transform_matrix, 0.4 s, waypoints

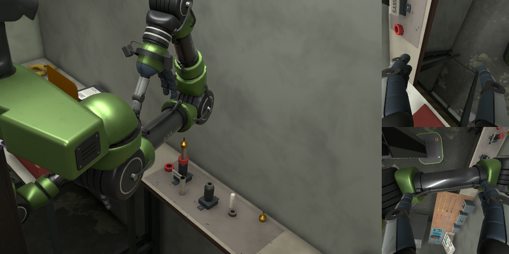R 258 -220 1502, 1 1 -100, 100 0 1, 126, tips 0 -75 146, 12 74 147, -12 74 147. L 497 107 905, 53 -13 -84, -85 -3 -53, 126, tips 0 75 145, 12 -74 147, -12 -74 147. Base. Camera -476 -711 2027, 73 39 -55, 49 -87 4
right matrix: 0.000 1.000 0.005 0.258 1.000 0.000 0.005 -0.220 0.005 0.005 -1.000 1.502; gripper: 0.126; thumb: 0.000 -0.075 0.146; index: 0.012 0.074 0.147; middle: -0.012 0.074 0.147
left matrix: -0.037 -0.849 0.526 0.497 -0.991 -0.035 -0.125 0.107 0.125 -0.527 -0.841 0.905; gripper: 0.126; thumb: 0.000 0.075 0.145; index: 0.012 -0.074 0.147; middle: -0.012 -0.074 0.147
base: 0.000 0.000 0.000

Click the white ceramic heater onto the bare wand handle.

right matrix: 0.000 1.000 -0.002 0.268 1.000 0.000 0.000 -0.213 0.000 -0.002 -1.000 1.501
left matrix: -0.036 -0.852 0.522 0.503 -0.990 -0.039 -0.132 0.111 0.133 -0.522 -0.843 0.902
base: 0.068 0.048 0.001
